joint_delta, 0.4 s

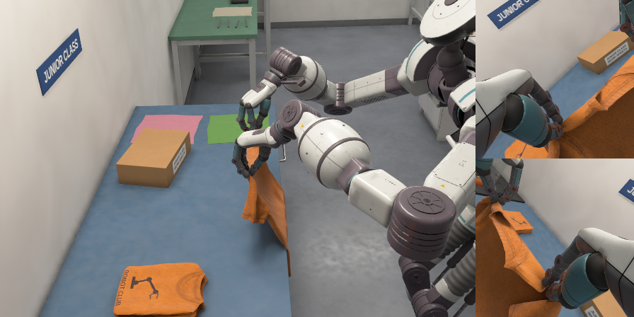R joints 70 42 -28 122 55 -83 19, 695 -142 1078, 15 11 -98, 83 52 18, 0, tips 21 47 153, 37 59 154, 6 62 154. L joints 111 56 -81 124 54 -64 54, 704 126 1087, 17 -6 -98, -93 33 -18, 0, tips 23 -52 153, 31 -70 154, 6 -61 154. Torso joints 454. Base. Camera 687 1425 1892, 3 -86 -51, -100 -2 -4

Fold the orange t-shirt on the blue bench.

R515473471430469511480500t504527490i492486494m501492496 L484460488424494505489501t502476489i499515494m501508496 B500500500
